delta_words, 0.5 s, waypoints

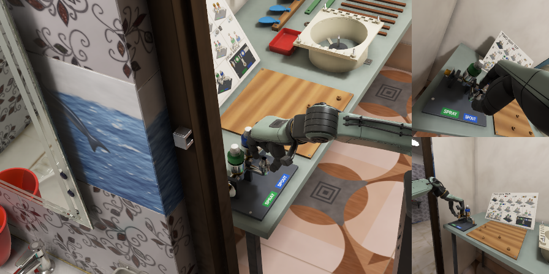R 18 1247 1221, -12 98 13, -71 -18 68, 21, tips 19 28 149, 20 84 150, 8 53 85, -13 48 78. Camera 1347, -7 68 73, 99 10 0

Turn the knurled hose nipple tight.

R down 12 away 1 tipaway 1 ccw 22 tipleft 2 open 1t500500500i500499500m500500504r500500502
